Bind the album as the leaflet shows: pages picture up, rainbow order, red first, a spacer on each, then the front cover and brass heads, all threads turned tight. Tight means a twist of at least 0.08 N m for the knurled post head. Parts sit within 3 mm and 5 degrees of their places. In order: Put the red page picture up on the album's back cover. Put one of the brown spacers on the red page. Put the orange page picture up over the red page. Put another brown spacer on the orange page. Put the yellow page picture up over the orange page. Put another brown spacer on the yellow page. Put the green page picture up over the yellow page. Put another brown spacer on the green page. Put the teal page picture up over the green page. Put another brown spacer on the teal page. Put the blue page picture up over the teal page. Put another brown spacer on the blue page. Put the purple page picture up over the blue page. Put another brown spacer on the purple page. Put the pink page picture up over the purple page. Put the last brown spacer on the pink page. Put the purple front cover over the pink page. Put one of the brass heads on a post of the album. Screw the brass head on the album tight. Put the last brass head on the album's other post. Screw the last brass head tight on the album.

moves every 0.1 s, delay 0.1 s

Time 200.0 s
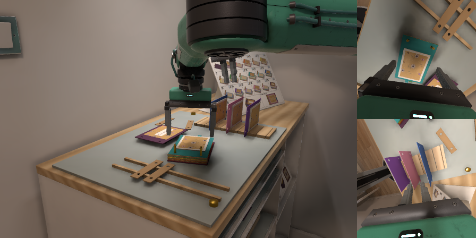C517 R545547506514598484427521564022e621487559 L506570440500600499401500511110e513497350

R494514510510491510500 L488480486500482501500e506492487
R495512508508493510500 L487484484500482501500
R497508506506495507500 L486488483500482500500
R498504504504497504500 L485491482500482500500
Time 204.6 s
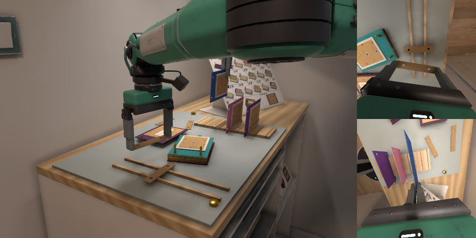C517 R541539511499600500416499555004e623479559 L481565414500600500426500433104e523497330

R511487485492508490500 L517485513499519499500
R512492484490509489500 L520488516500518500500
R512495483490509489500 L522491517500518500500
R512495483490510489500 L524492518500518500500
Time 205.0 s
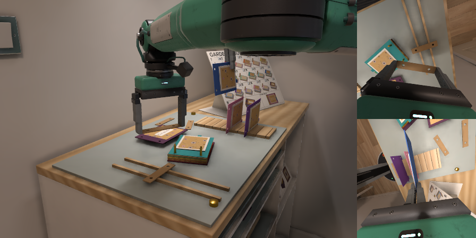C517 R545534504513598486425518563004e622479557 L488559419500600500410500456104e522495332

R512495483489510489500 L525493519500518500500
R512495483489509490500 L524494518500518499500
R512497483488509490500 L522496517500518499500e494493511
R511497483488510491500 L520500515501518500500
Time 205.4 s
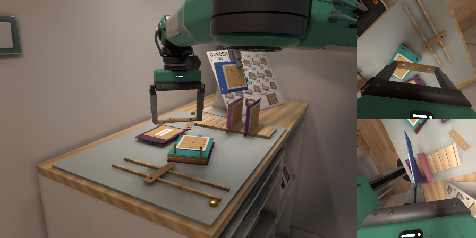C517 R550532496525592468439540568004e620483557 L499557427500600499401500483104e520494336

R511498483488510491500 L517508512500519500500
R511497482487509492500 L514515510500519500500
R510499483487508493500e504514506 L509520506500517500500
R508499486489508494500e503513505 L506521503500514500500
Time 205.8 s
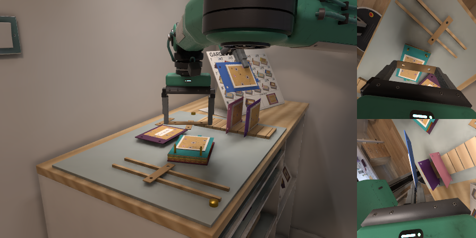C517 R554532489530580448456560566004e621490560 L505561432500600500401500511104e518494340

R506499490492506495500 L505516502501510500500
R505499494495503497500 L503509502501506500500
L502503501500503500500
hold
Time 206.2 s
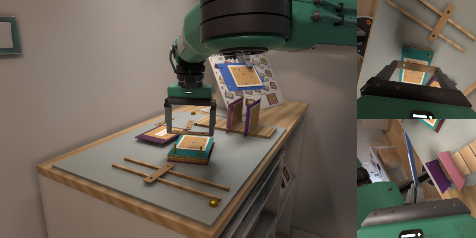C517 R556532485531572438465569563004e623494562 L506568433501600500403501525104e517496341

R502499500 L501499500
hold
hold
L502499500
hold
L501499500500501500500
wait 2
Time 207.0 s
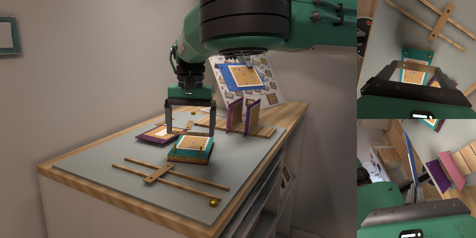C517 R556532485531572438464569563004e623494562 L506568433501600500403501526104e517496341

L500500493
L498503485
L497506483
L498508486
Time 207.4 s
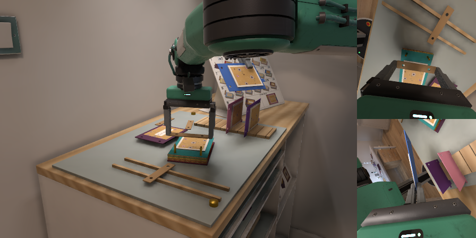C517 R556532485531572438464569563004e623494562 L505569430501600500403501526104e518497338

L499509492
L501510498
L502511500
L501511500
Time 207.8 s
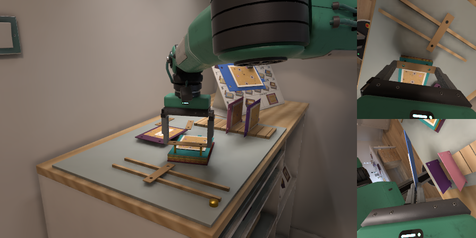C517 R556532485531572438464569563004e623494562 L504573426501600500403501526104e520498336

L501511500501500501500
L502511500
L502506500
hold
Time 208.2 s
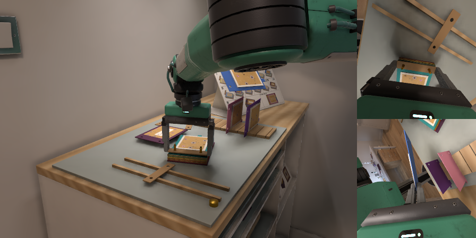C517 R556532485531572438464569563004e623494562 L504579426500600501403500526104e519500336

hold
L501499500500500500510
hold
hold
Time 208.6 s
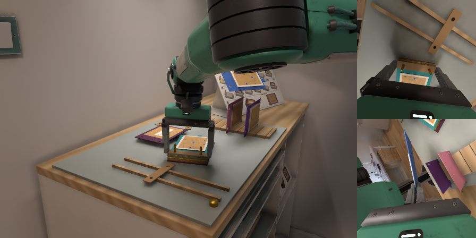C517 R556532485531572438464569563004e623494562 L504579426500600501403500526110e519500336

hold
R502499500499501500500 L501497500
R503499497497502499500 L501490501500501500500
R505499493494504497500 L502480501500503500500
R507500488491507495500 L504466502500508500500
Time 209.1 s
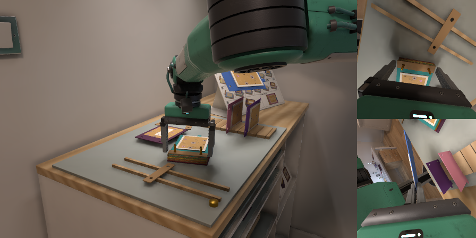C517 R556532484530570436466571562004e624495562 L504578426500600501404500526110e519500336

R509500484487509494500 L505455502500514500500e502486498
R510500483485510495500 L505449503500517500500
R509501484485510495500 L505449503500517500500
R508502484485510495500 L507450504500517500500
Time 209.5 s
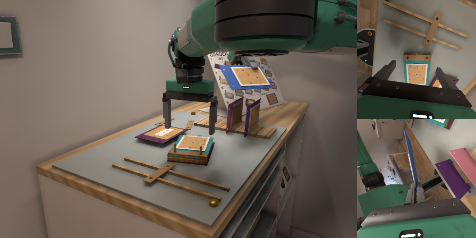C517 R559532478526556421479583552004e628503565 L505560426500600501410500544110e521495334

R507503483484510495500 L508451504499517500500
R508503484484510496500 L511455507499517500500e497483508
R508503486484510497500 L515459510500518500500
R507504486484510498500 L521465512500518500500
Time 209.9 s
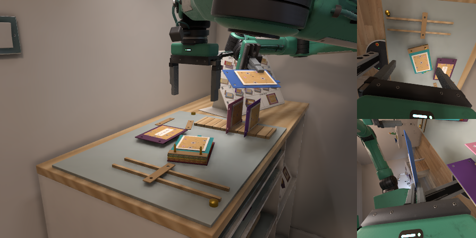C517 R562534470516534407492594533004e634516568 L508539428500600501424500566110e521489336

R507505486484510498500 L525470514500517499500
R507504487485510498500 L529476517500517499500
R506503489487509498500 L533481521500518500500
R504502493490506499500 L537487523500518500500
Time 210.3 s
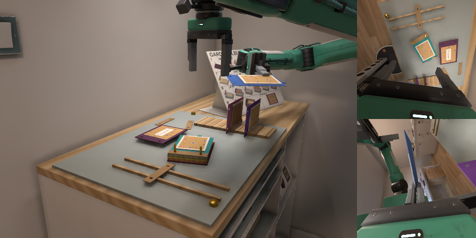C517 R564536464502511401498599510004e642531569 L519526434501600501445500583110e519484341

R503502496494504499500 L541491525500517500500e491484531
L543495527500517500500e491483535
R502499499499500500500 L544496527500517500500e492484540
L544498526500517500500e492488540
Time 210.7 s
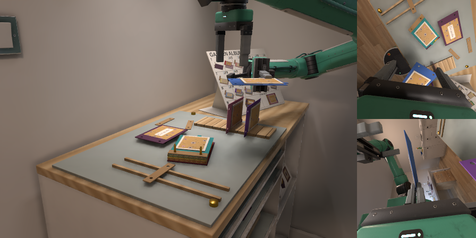C517 R565537462496501400500600500004e646538568 L536522445500600500469500595110e515477355

L541502525500517499500e494489541
L533513520500515499500e493499534
L524522513501513500500e495505526
L514520507501510500500e495509515
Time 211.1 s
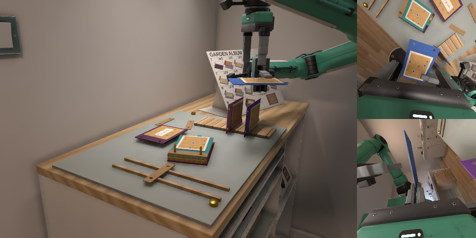C517 R565536462496500400500600500004e646538568 L553524455500600499494501600110e512472372

L507513503500506500500e497507510
L503506501
L502502501501501500500
hold
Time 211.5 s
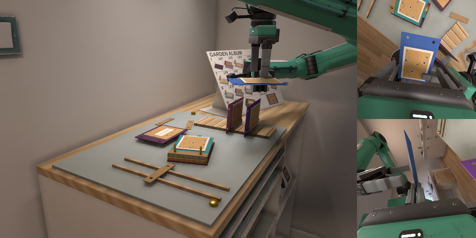C517 R565536462496500400500600500004e646538568 L557531457500600499504501600110e511475376

hold
hold
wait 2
L501503498
L501507497501499500500
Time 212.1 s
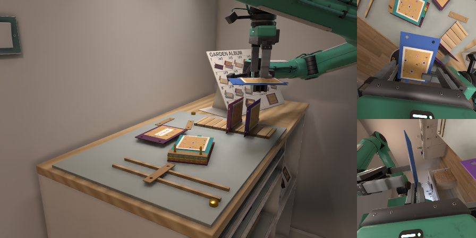C517 R565536462496500400500600500004e646538568 L557531457500600500505500600110e511475376

L501510498
L501510499
L501508500
L501506500
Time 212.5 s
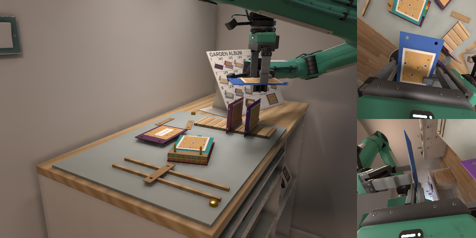C517 R565536462496500400500600500004e646538568 L557536456500600501504499600110e510477375

L501503500
hold
hold
L501499500500500500489
hold
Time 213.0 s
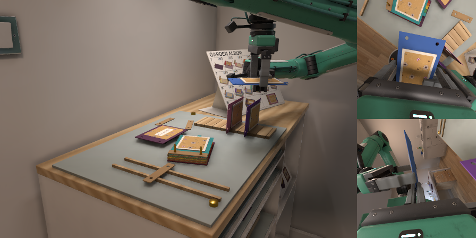C517 R565536462496500400500600500004e646538568 L556537457500600501504499600110e510478376

hold
hold
L502499499500500500493
L502499499500500500504
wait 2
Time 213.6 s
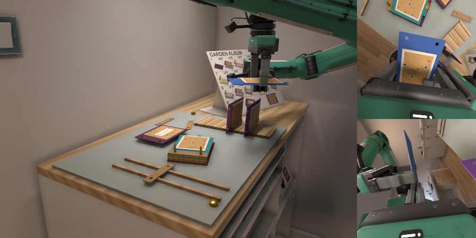C517 R565536462496500400500600500004e646538568 L557537456500600501504499600104e510478375

hold
hold
R501499500500500500518
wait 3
R502500505 L501499495
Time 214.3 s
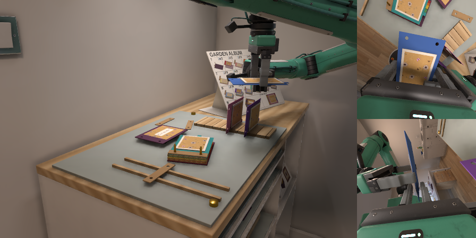C517 R565536462496500400500600500022e646538568 L557537456501600501504499600104e510478375

R502500514 L500499487
R503500522502499501500 L497502482500497500500
R503501525506496502500 L491506483500492500500
R503504522510494502500 L485510488500487500500e502507480
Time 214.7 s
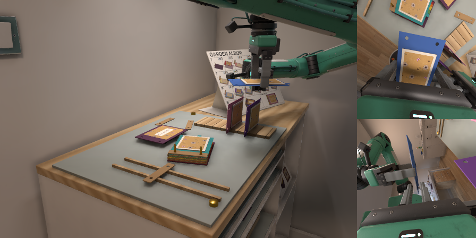C517 R566537468497501400500600501022e649537570 L556538452501600501502499600104e511480370

R504506513514491502500 L481513494500484500500e502506487
R504507507516490502500 L480514499500483501500
R504507505516490502500e482471500 L480514499499482501500
R504507506516490502500 L481513499500482500500
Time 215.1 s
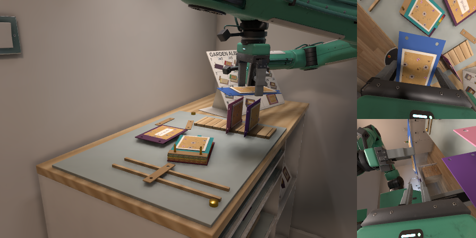C517 R567539474508520402496598520022e645527572 L548543449500600501480499598104e511483363

R505506506516490503500 L480513499500482500500
R504506506515490504500 L480513499500482500500
R504507507515490504500 L480513500500483501500
R504506507516489505500 L480514500500482501500e500504498
